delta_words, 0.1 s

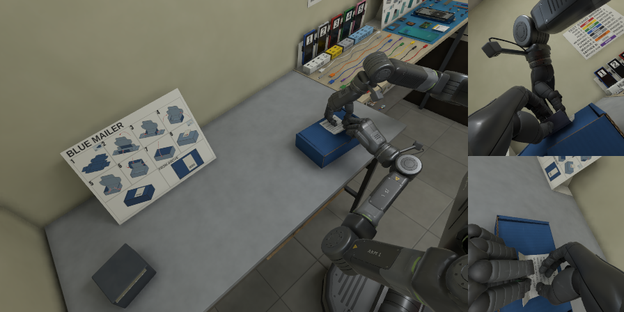R 288 688 692, 13 99 -2, -98 13 14, 15, tips 15 32 125, 23 61 125, 6 62 125, -10 40 66, -21 39 60. L 306 675 645, -46 50 73, 26 86 -43, 0, tips 14 -41 124, 23 -53 125, 6 -53 125, -10 -43 56, -22 -42 51. Base. Camera 1575, -11 76 64, 99 14 0

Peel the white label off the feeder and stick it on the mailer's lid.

R right 7 down 9 near 10 tipaway 0 open 1t500500500i500501501m500500500r500500500l501500500 L up 1 tipaway 0t499493498i500504498m500503498r500500500l501500501 B500500500
